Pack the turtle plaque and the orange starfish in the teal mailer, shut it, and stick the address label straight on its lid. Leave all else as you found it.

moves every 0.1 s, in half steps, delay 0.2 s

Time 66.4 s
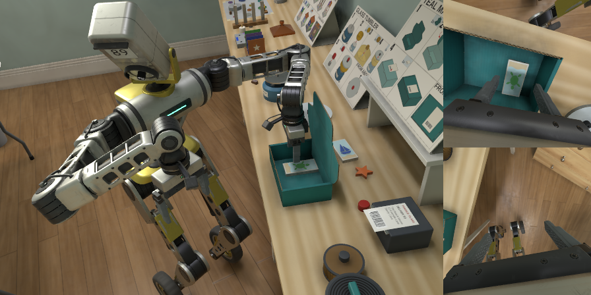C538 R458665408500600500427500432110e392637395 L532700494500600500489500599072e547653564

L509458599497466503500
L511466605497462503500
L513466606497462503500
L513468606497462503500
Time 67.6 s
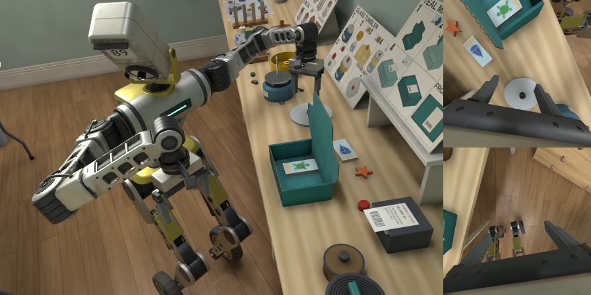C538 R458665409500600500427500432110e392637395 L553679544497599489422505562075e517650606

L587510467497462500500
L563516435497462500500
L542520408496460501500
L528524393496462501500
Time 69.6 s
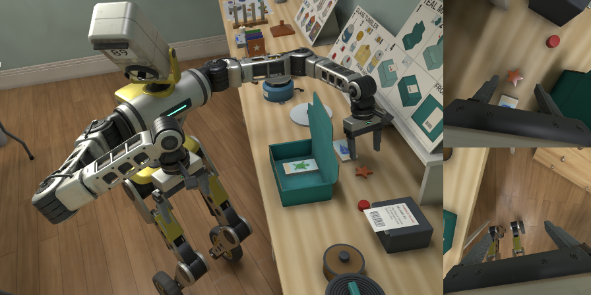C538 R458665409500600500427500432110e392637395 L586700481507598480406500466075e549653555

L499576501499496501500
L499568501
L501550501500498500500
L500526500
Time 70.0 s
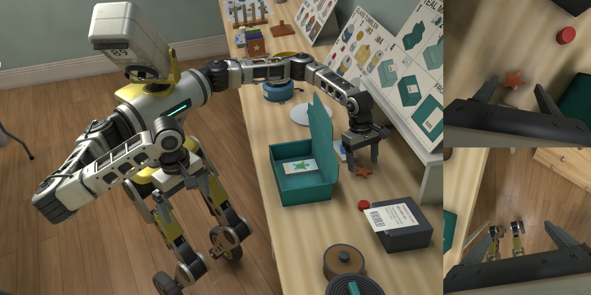C538 R458665409500600500427500432110e392637395 L586715481507598480407499464075e548657556

hold
hold
L500500500500500500460
L500500500500500500460
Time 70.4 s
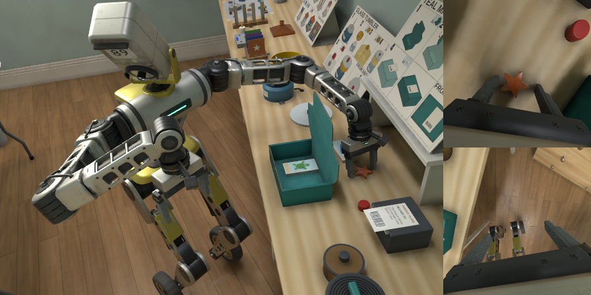C538 R458665409500600500427500432110e392637395 L586720481507598480407500463075e548659555

L500500500500500500460
L500500500500500500490
L500500500500500500490
L500500500500500500490
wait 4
L500472500
L500440500
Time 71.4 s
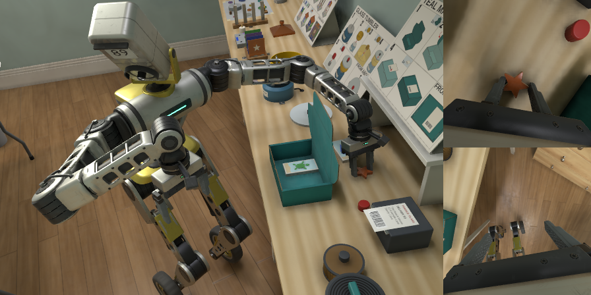C538 R458665409500600500427500432110e392637395 L586720481507598480407500463048e548659555

L500410500
L498398504
L492394518500504500500
L485402536500510500500
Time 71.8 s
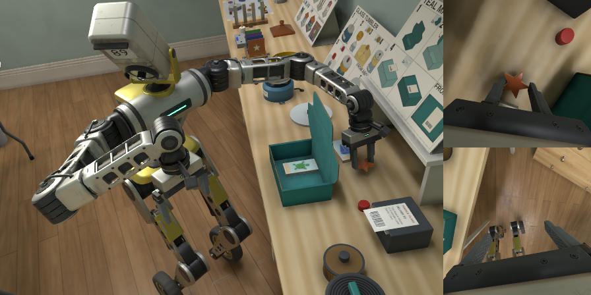C538 R458665409500600500427500432110e392637395 L586709481507598480407500463048e548656556

L474422563500518500500
L467442584500524500500
L461456595501526501500
L458460598501526501500
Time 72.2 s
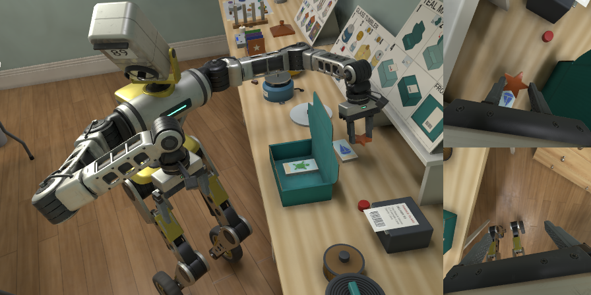C538 R458665408500600500427500432110e392637395 L583688489507598480405500470048e547650563

L458460598501526501500
L459460599501526501500
L459460599501526501500
L458460598501528501500
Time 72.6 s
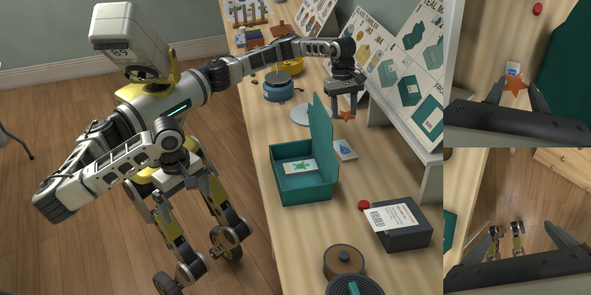C538 R458665409500600500427500432110e392637395 L574679509503598479401500488048e540649581

L455460595499528501500
L447462583499530501500
L430472539501532501500
L414482488501532501500
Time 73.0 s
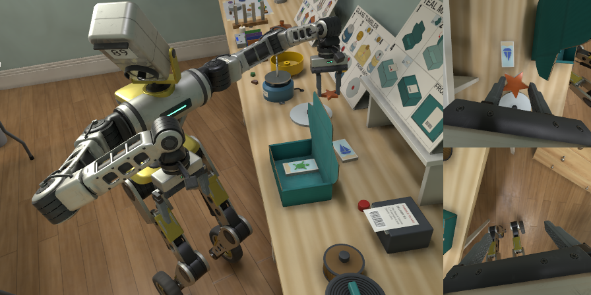C538 R458665409500600500427500432110e392637395 L565670530499598479400500508048e529648595

L408492449501530501500
L410498434501528501500
L411502427499528501500
L411502424499526501500
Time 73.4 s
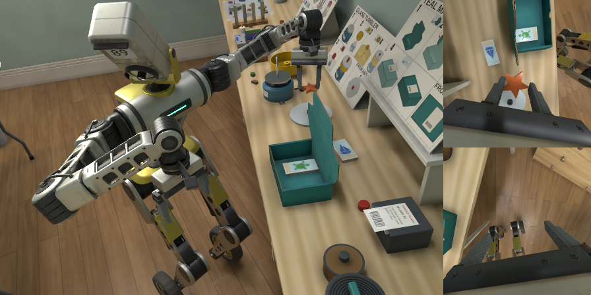C538 R458665408500600500427500432110e392637395 L549666531494598480405500530048e526648599

L409500424499526501500
L409500424500526503500e548482432
L410500425500526503500e549474423
L410500425499526501500
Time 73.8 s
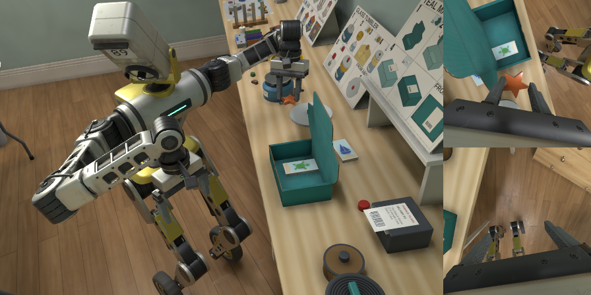C538 R458665409500600500427500432110e393637395 L530666516491598482412501548048e534647589

L410502425499528501500
L411500427499526501500
L421500437500522503500
L438500452500518503500
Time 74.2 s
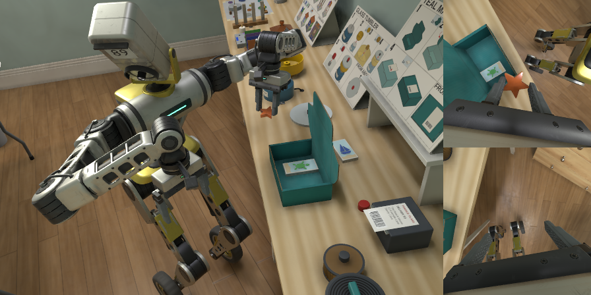C538 R458665409500600500427500432110e393637395 L511666501487598484423500564048e544641571

L465500472
L488500490
hold
hold
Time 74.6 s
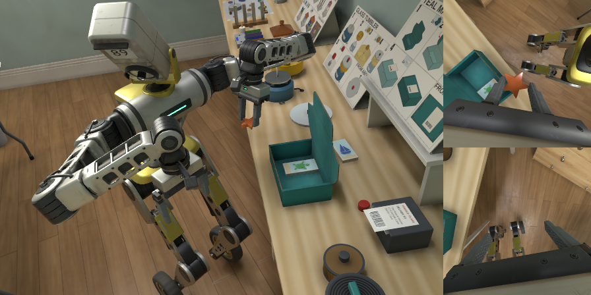C538 R458665408500600500427500432110e392637395 L498666491485598486432499573048e548637553

hold
B499500507
B499500519
B498500533
R501500501 B497500546
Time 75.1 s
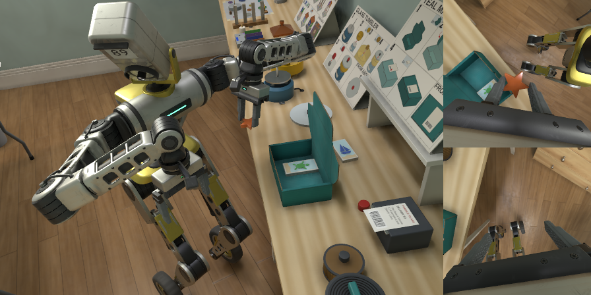C538 R458665409500600500428500431110e393637395 L498666492484598486431499572048e548638553

R501500501 B496500557
B495500565
R503500500 L501500501 B495500571
B495499576
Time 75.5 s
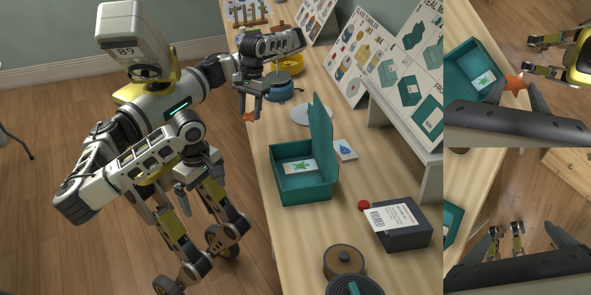C538 R471665415500600500437500422110e408637393 L500666502486598484422499563048e541638569

B495499577
B495500575
B495500571
B495500564
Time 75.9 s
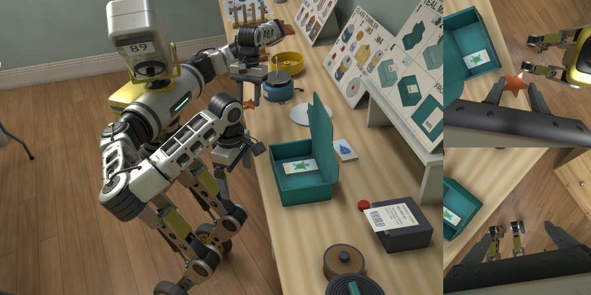C538 R491665428500600500455500411110e434637393 L499666520490598481411499545048e525638595

B496500555
L499500499 B497500544
R499500499 B498500532
B499500518
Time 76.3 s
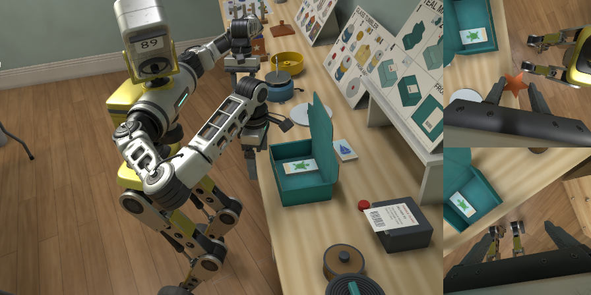C538 R505665444500600500473500404110e456637398 L496666535494598480404500527048e506638614

hold
L501500499
R499500499
hold
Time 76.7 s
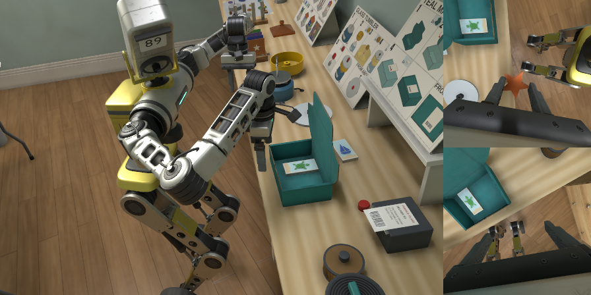C538 R508665449500600500479500402110e463637401 L494666540495598479402499520048e500638619

R500500500
hold
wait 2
R509504489500510500493e496494498 L513510476500498500500
R519508476500520500480e487484495 L528520451500494500500
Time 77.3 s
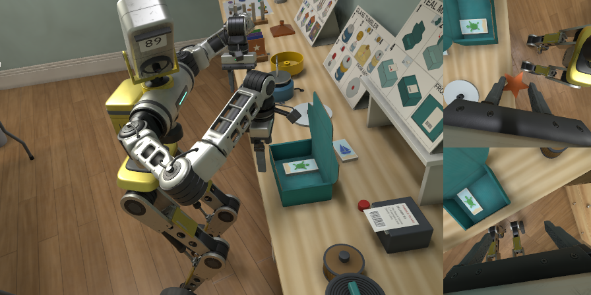C538 R508665449500600500479500402110e462637401 L494666540495598480402499521048e500638619

R528512463500530500500e483480494 L540530426500492500500
R531514457500536500488e486488494 L548534414500490500500
R535514456500540500500e494498497 L552538407499488499500
R537516454500540500488e499502499 L555540407499488499500
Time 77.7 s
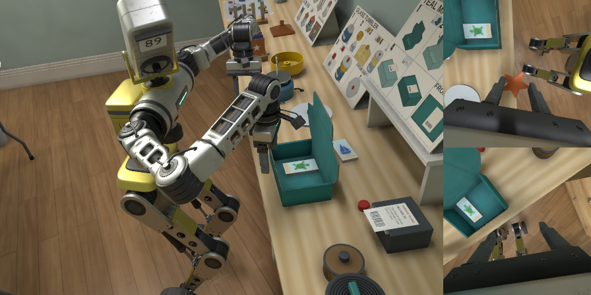C538 R512667445500600500467500406090e460634400 L499670531496598480402499517048e506638611

R535514456500538500500 L553538408499488499500
R535514456499538499488 L552538407499488499500
R535516456499538499500 L552538407499488499500
R535516456499540499487 L553538405499488499500
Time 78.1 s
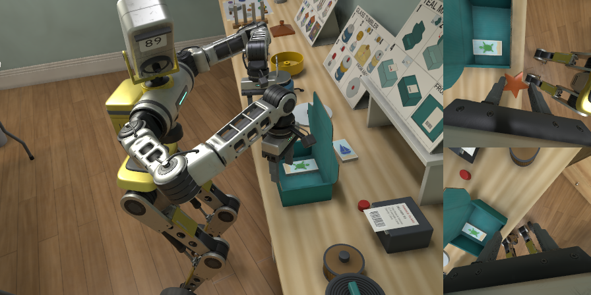C538 R519670435499600500441500419066e460634400 L510678511497598480400499509048e515640593

R535514456501540499500 L553538405499488499500
R535514456500538500493 L553538405499490499500
R529514461500532500500 L553538408499490499500
R523510472499524499500 L552536409499488499500
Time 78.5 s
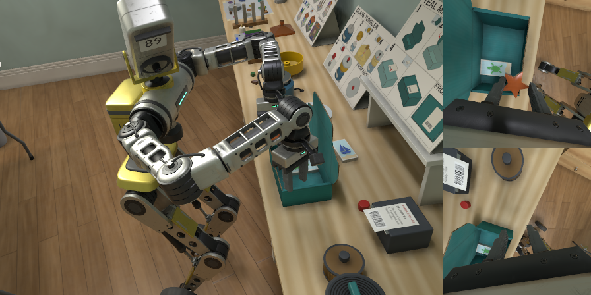C538 R526673425500600500420500440041e461636400 L521686491499598480400499501048e519643574

R513504485499514499500 L544532422499490499500
L536524439499492499500
L521512467
L507504487
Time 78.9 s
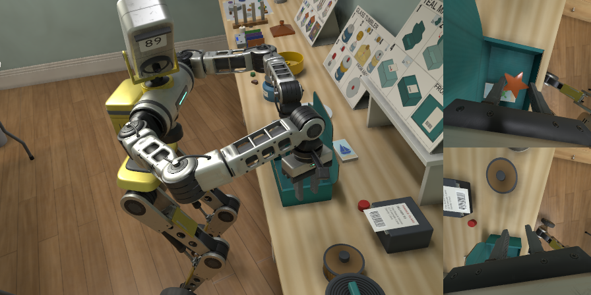C538 R531675419500600500410500455034e463636402 L531694473500598480400499493048e517646555

hold
hold
L504528502
L506558503
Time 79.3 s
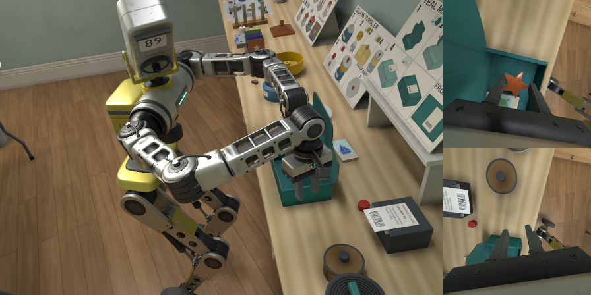C538 R531675419500600500410500456034e463636402 L534696468502598479400500491048e516647550

L510584505
L513592505
L510580502
L506558500
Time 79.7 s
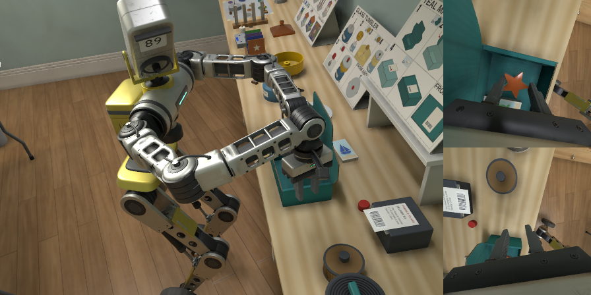C538 R531675419500600500410500456034e463636402 L535706469501598479400500491048e516652550

L503528500
L501510501499500499520
hold
L500500500500500500500
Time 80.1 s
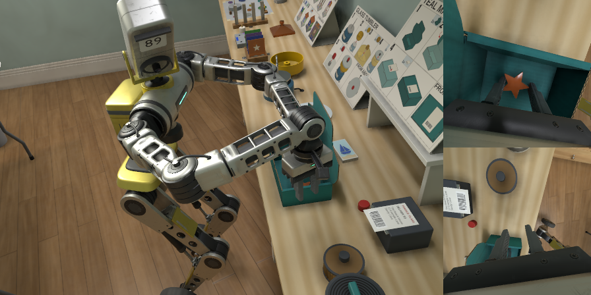C538 R531675419500600500410500456034e463636402 L537719469502598479400500491048e515659549

hold
L499494499
L497470500
L494442500
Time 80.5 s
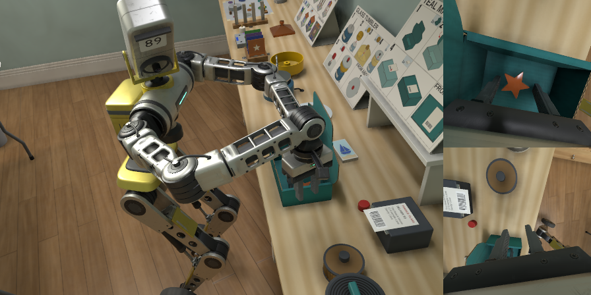C538 R531675419500600500410500456034e463636402 L537719469502598479400500491068e515659550

L491412503
L488398508500500500495
L488402534494500500500
L488418563492500500493
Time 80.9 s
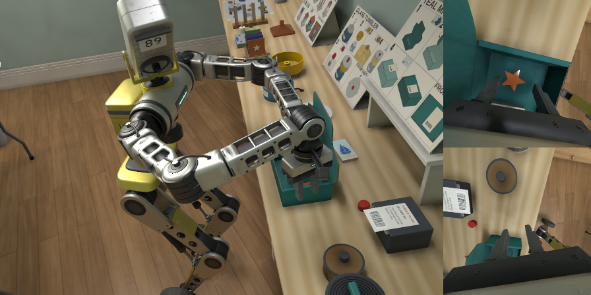C538 R531675419500600500410500456034e463636402 L536708469502598479400500491068e516653551

L491440589487500498500
R498500504500502500500 L490456600486500500494
R496496528503508500500 L490466606484500501500
R494490558503516500500 L490466606484500501493
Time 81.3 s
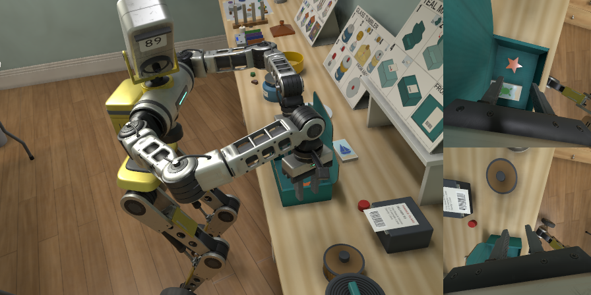C538 R531675419500600500410500456034e463636402 L533690481503596473400501491056e519646566

R493486586503526500500 L490466609484500498500
R497482602504532502500 L490466609484500498493
R523482600504532502500e546478545 L499468606484502501500
R553482585504530502497 L513468601484502501496
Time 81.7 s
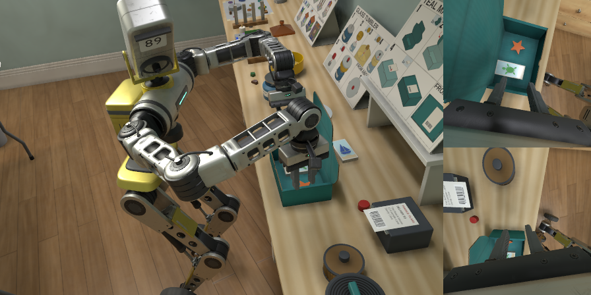C538 R530673430500600502406501466034e465636403 L531682503504592462400501491043e515647594

R582484552504522502500 L547470582486500500500
R598486522503514500500 L575474559486500500500
R593490505501508499500 L583482535489500500500
R575494501501506499500 L572488520492500500500
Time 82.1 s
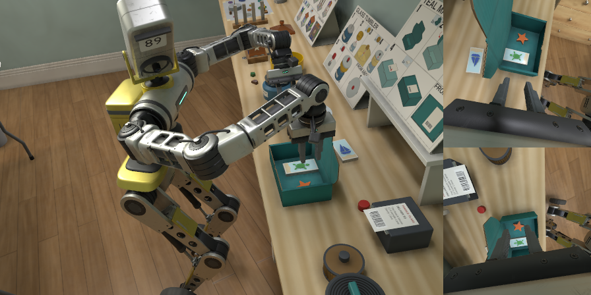C538 R540669447499600504401500486031e477632416 L535675524505587451400501491032e505649614

R545496498 L542494510
Re511502523 L517498503e501492499
hold
hold
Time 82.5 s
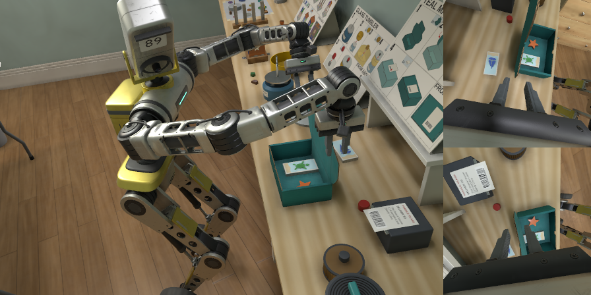C538 R556668448499600506400500492031e487631433 L549672529504584446400500492032e505650613

R500522500499500499497 L500516489500500500497
R499544501499500499495 L502532479500500500496
R499556499 L501546469
R499550499 L502550468
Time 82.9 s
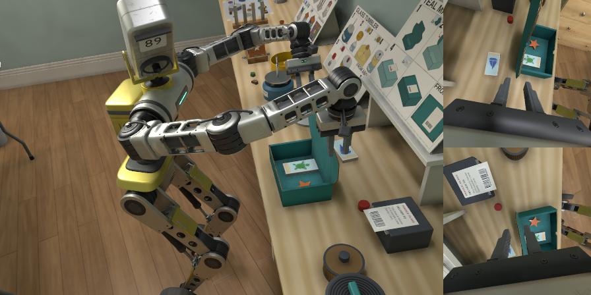C538 R556669448500600505400501491028e487632432 L549673529505584446400500491029e506649613

R497532500 L502546470499500499500
L501536475
L500520486
L500508494
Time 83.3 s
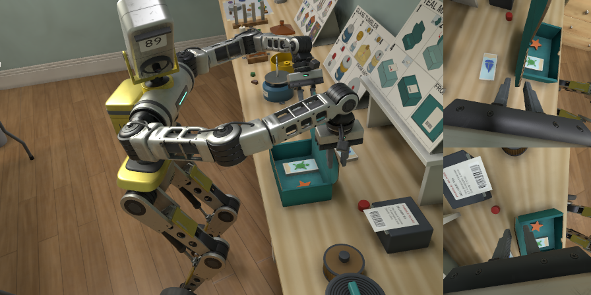C538 R556679448500600505400501491026e487636428 L550683522505584446400500492028e508653610

hold
hold
R500500500499500501474 L500498500500500500472
hold
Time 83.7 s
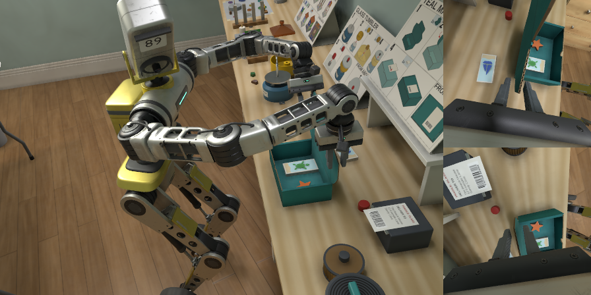C538 R556679448500600505400501491026e487637428 L550686520505584445400500492028e508654609

R500500500500500500500
L500500500
hold
hold
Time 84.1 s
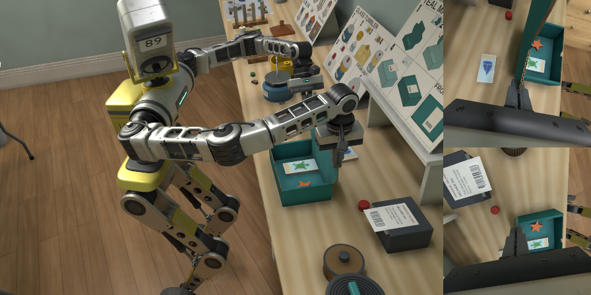C538 R556679448500600505400500491002e487636429 L550686520505584446400501492002e508654609

R497500500500510500500 L494500500500488500500
R492502500501522499500 L492502500500478500500
R489502500500530497500 L487502498501470499500
R487504501501536499500 L486504497500464500500
R487504501501538499500 L485504495500462500500
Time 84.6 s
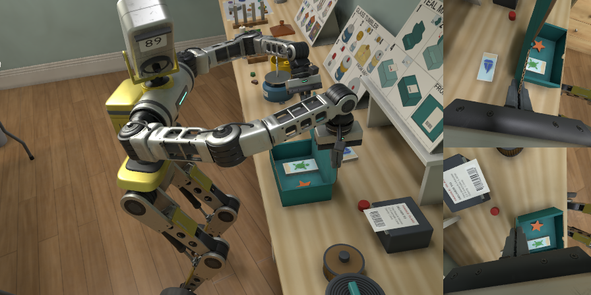C538 R555679448501600505400501499002e486636427 L549686520510584446401501484002e507654610

R486506502501538499500 L485506495500462500500
R486506502501540499500e486494480 L486506494500464500500
R487506504501540499500 L487506493500464500500
R489506505501540499500 L487506493500462500500
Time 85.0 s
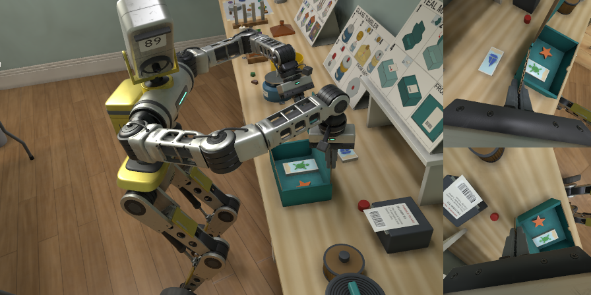C538 R552679448504600505403502525002e483637422 L546686519525583451409503458002e506652612

R489506505501538499500 L486506491499462501500e510492482
R489506505500538500500 L488506490499462501500e516488476
R490506507500540500500 L489506488499462501500
R488506508500540500500 L489506488499462501500
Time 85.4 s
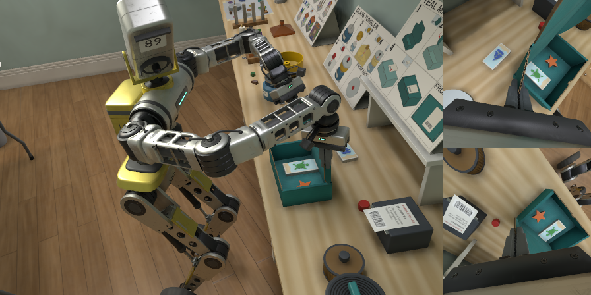C538 R549679450507600505414503551002e480635418 L543686517539582459424504435002e507651610

R488506508500540500500 L490506487499462501500
R490506510501538499500 L490506487499462501500
R490506510501538499500 L490506487499464499500
R490506510502538496500 L489508486499464499500
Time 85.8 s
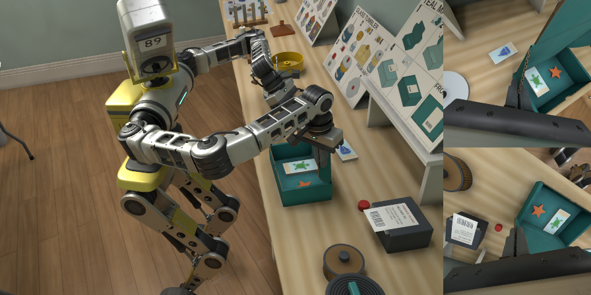C538 R547680451509600504432503573002e478635416 L541686515551581470446504416002e511649603

R488508508503538494500 L489508486499464496500
R488508508503538494500 L491508484497464494500
R490508510503538494500 L491508484497464494500
R490508510504538493500 L492510483496464493500
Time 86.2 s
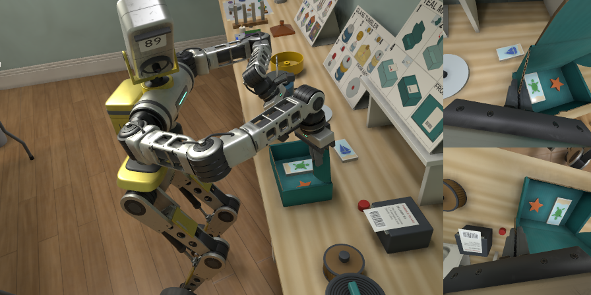C538 R544680454513599503454503589002e476635414 L539687513560578484470504405002e516649592

R490508510504536493500 L492510483496464493500e510490438
R486512508505534487500 L491514484495468489500e506476439
R483514505506530480500 L489516486496472482500e504474444
R480518502506524475500 L486520488496480476500e500480442
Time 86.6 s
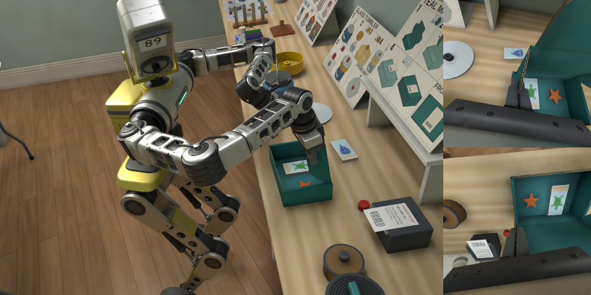C538 R542681456520598503479502598002e474635411 L537687510568574500498502400002e518649579

R479522501505518473500 L485522490498486474500e497484442
R477524499505510470500 L483526494499492470500e496486443
R477528497504504469500 L482528495501496469500e494490442
R477530497502502468500 L483530497502500468500e492492439
